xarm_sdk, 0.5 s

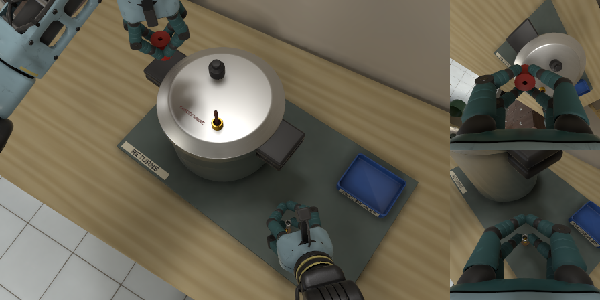R 533 -39 105, 54 51 -67, 69 -72 0, 0, tips 19 -5 131, 19 8 131, -19 11 131, -19 -12 131. L 635 262 290, 0 0 -100, 68 -73 0, 8, tips 19 12 130, 19 -13 130, -19 -6 131, -19 8 130. Base. Camera 344 -61 807, 32 24 -92, 52 -86 -5
right.set_servo_cartesian([533.4, -38.6, 105.3, 179.8, -48.0, 44.1])
right.set_gripper_position(0)
right.move_thumb(18.6, -5.0, 130.8)
right.move_index(18.6, 8.2, 130.9)
right.move_middle(-18.6, 11.3, 131.3)
right.move_ring(-18.6, -11.5, 131.4)
left.set_servo_cartesian([635.2, 262.3, 289.6, -180.0, 0.0, 43.0])
left.set_gripper_position(64)
left.move_thumb(18.8, 12.0, 130.4)
left.move_index(18.6, -12.7, 130.3)
left.move_middle(-18.6, -6.4, 131.0)
left.move_ring(-18.6, 7.8, 129.6)
base.move(0.0, 0.0, 0.0)

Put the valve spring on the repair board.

right.set_servo_cartesian([536.2, -36.8, 97.6, 179.7, -48.1, 44.1])
right.set_gripper_position(3)
right.move_thumb(18.6, -2.6, 129.8)
right.move_index(18.6, 4.5, 129.5)
right.move_middle(-18.6, 5.1, 129.2)
right.move_ring(-18.6, -5.5, 129.4)
left.set_servo_cartesian([634.6, 262.0, 290.0, -180.0, 0.0, 43.0])
left.set_gripper_position(0)
left.move_thumb(17.8, 4.0, 127.4)
left.move_index(21.6, -1.7, 125.2)
left.move_middle(-15.6, 1.7, 126.9)
left.move_ring(-15.6, 2.7, 127.5)
